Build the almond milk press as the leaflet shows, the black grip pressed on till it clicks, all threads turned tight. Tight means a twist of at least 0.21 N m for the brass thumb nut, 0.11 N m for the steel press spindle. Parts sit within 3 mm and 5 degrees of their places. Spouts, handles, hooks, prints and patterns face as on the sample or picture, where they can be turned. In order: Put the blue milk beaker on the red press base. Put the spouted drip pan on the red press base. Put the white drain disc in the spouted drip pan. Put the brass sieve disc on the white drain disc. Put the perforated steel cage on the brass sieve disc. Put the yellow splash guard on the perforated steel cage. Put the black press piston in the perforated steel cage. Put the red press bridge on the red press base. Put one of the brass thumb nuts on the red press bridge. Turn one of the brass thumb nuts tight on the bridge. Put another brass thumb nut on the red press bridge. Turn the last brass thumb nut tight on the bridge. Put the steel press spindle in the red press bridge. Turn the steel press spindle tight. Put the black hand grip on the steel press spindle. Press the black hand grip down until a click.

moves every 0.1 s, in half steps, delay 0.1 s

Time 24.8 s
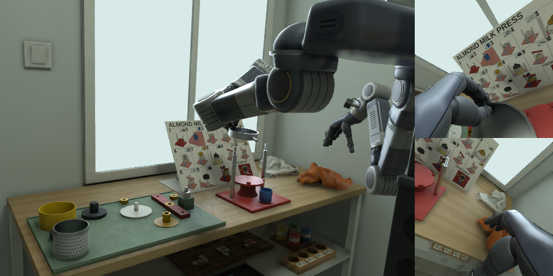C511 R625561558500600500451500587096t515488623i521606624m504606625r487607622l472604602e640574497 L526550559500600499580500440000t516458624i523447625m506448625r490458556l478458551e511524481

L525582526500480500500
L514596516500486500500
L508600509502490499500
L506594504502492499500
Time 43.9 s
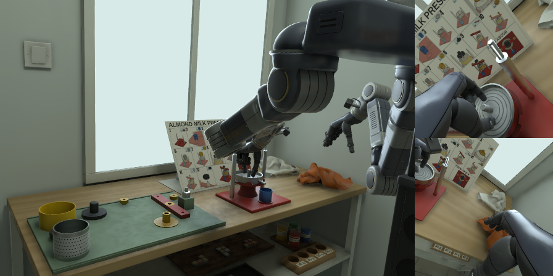C511 R625561557500600500451500587096t515488623i521606624m504606625r487607622l472604602e640574497 L544590561499600501554501416024t515480624i515426626m507456568r490459560l478460554e513543473

Lm500500506r500500504l500500503
Lr500500502l500500502
Lr500500502
Lm500500501r500500502
Ll501500501
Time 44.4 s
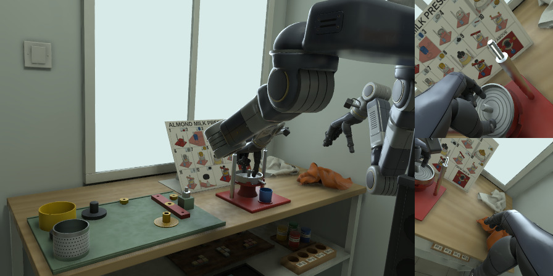C511 R625561557500600500451500587096t515488623i521606624m504606625r487607622l472604602e640574497 L544590561499600501554501416027t515482624i515425626m507456574r490459565l478460558e513543473

Lr500501501
L498494496
L495480493l500501501e491488504
L492462491
L486442484
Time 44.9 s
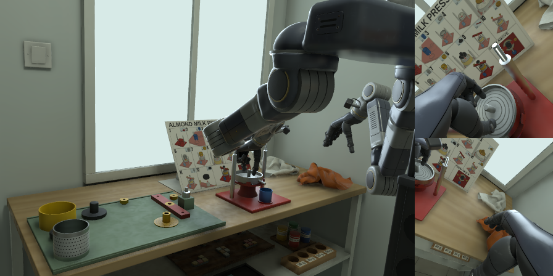C511 R625561558500600500451500587096t515488623i521606624m504606625r487607622l472604602e640574497 L543586560499600501554502416027t515482624i515425626m507456574r490460566l479461559e511542473

L481426478
L472414471500502500500
L466412462e460472489
L458420455e455474482
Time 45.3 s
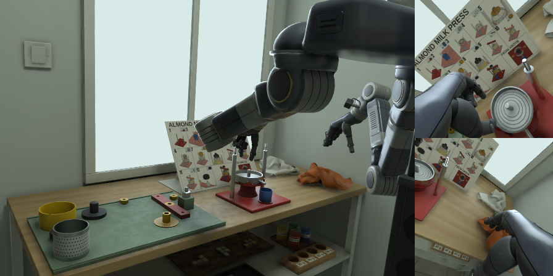C511 R625561558500600500451500587096t515488623i521606624m504606625r487607622l472604602e640574497 L537568554499600502554502416027t515482624i515425626m507456574r490460566l479461559e504537471

L452434449e456484474
L445460443498502501500e455498461
L440484439e453512446
L436514434e454528430
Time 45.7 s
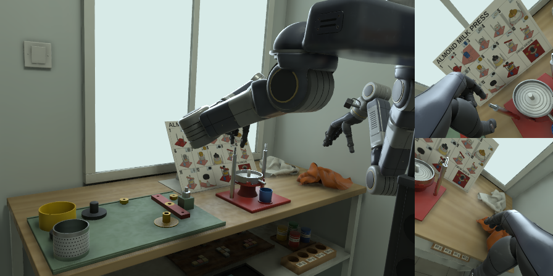C511 R625561557500600500451500587096t515488623i521606624m504606625r487607622l472604602e640574497 L527559544499600501553502415027t515482624i515425626m507456574r490460566l479461559e496535465

L435534432499502498500e460538417
L435544432
L435548432
L435550432498502501500
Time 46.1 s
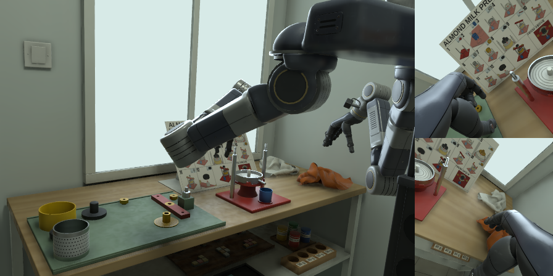C511 R625561557500600500451500587096t515488623i521606624m504606625r487607622l472604602e640574497 L511568528500600501552501415027t515482624i515425626m507456574r490460566l479461559e486546442

L435550432e492534397
L435548432e498528396
L435548430500502500500e509528396
L435548430e517526399
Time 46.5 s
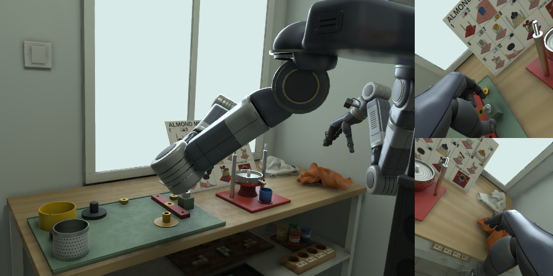C511 R625561557500600500451500587096t515488623i521606624m504606625r487607622l472604602e639574497 L497579513499600501551501414027t515482624i515425626m507456574r490460566l479461559e487554418

L435546430
L433546431497502499500
L434546433
L442544438e526502430
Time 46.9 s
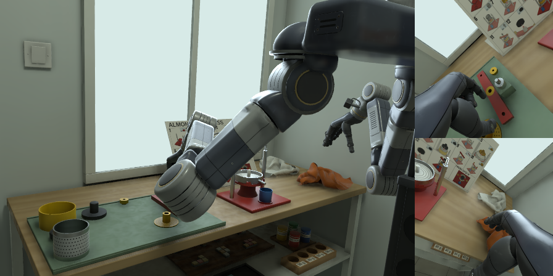C511 R625560557500600500451500587096t515488623i521606624m504606625r487607622l472604602e639574497 L482590498500600500550500413027t515482624i515425626m507456574r490460566l479461559e493558398

L453542448e523500442
L463538461500500500500e518500462
L476532475
L490518487
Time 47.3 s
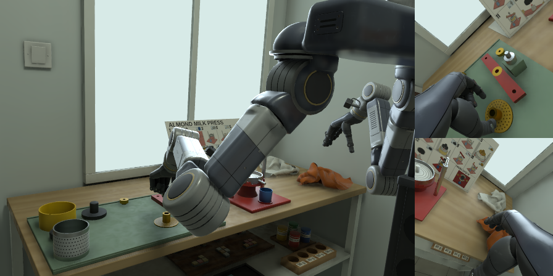C511 R625560557500600500451500587096t515488623i521606624m504606625r487607622l472604602e639574497 L474599489500600500549500413027t515482624i515425626m507456574r490460566l479461559e497558389

hold
hold
hold
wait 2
L503500501
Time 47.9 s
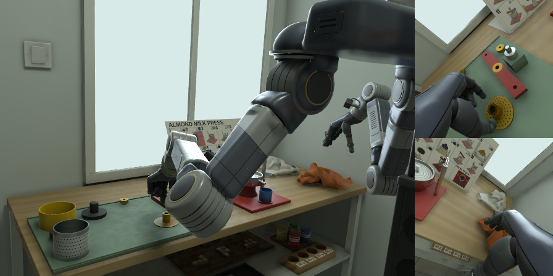C511 R625560557500600500451500587096t515488623i521606624m504606625r487607622l472604602e639574497 L473599489500600500549500413027t515482624i515425626m507456574r490460566l479461559e498558389

hold
hold
hold
L501516497
L502534499
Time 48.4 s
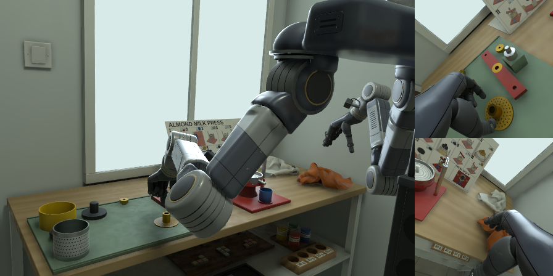C511 R625560557500600500451500587096t515488623i521606624m504606625r487607622l472604602e639574497 L473600489500600500549500413027t515482624i515425626m507456574r490460566l479461559e498558389

L502536499
L502528499
L502516499
hold
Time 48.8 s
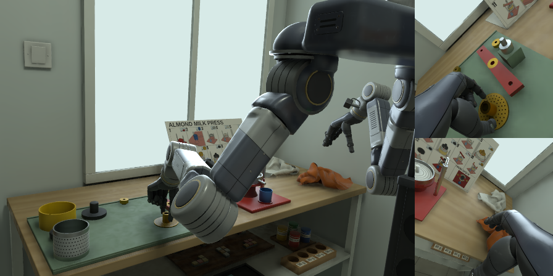C511 R625560557500600500451500587096t515488623i521606624m504606625r487607622l472604602e639574497 L474607489500600500549500413027t515482624i515425626m507456574r490460566l479461559e501561389

hold
hold
Lt500495500i500506500
hold
Lt500495500i500506500
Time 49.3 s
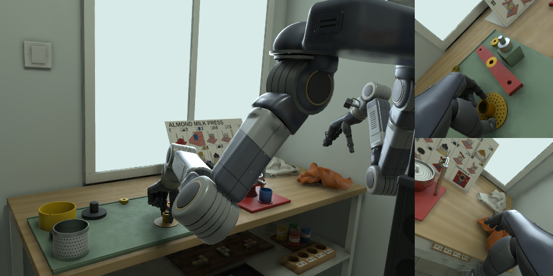C511 R625560557500600500451500587096t515488623i521606624m504606625r487607622l472604602e639574497 L474607489500600500550500413023t515480624i515428626m507456574r490460566l479461559e501561389

Lt500496500i500506500
Lt500496500i500506500
Lt500496500i500507500
Lt500496500i500507500
